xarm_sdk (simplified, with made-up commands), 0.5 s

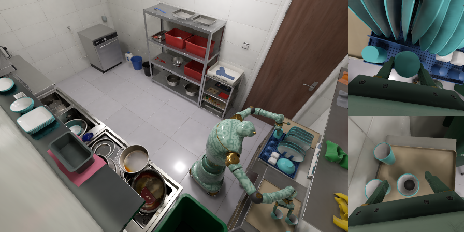R 556 -474 940, 0 -59 -81, -100 -1 1, 97. L 599 364 955, 40 -16 -91, -35 -94 1, 60. Base. Camera -202 -1011 2499, -19 62 -76, 95 30 1
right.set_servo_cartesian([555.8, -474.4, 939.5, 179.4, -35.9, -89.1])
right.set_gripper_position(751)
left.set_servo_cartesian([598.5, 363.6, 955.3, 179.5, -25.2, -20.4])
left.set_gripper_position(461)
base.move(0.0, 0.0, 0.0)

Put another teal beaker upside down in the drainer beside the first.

right.set_servo_cartesian([556.6, -474.6, 938.5, 179.6, -35.9, -89.1])
left.set_servo_cartesian([607.3, 378.7, 951.5, 179.7, -25.4, -20.3])
left.set_gripper_position(386)
